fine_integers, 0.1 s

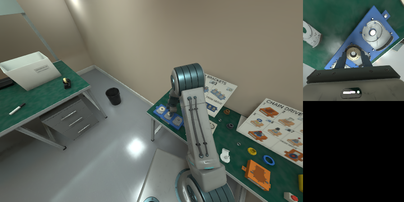R 501 219 45, -1 0 -100, -89 -46 0, 44. Base. Camera -5 180 768, 60 25 -76, 39 -92 0
50136,21921,4457,26811,-16315,-66,4404,0,0,0

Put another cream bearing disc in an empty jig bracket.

50114,21926,4128,26824,-16318,-60,3803,1,0,-1
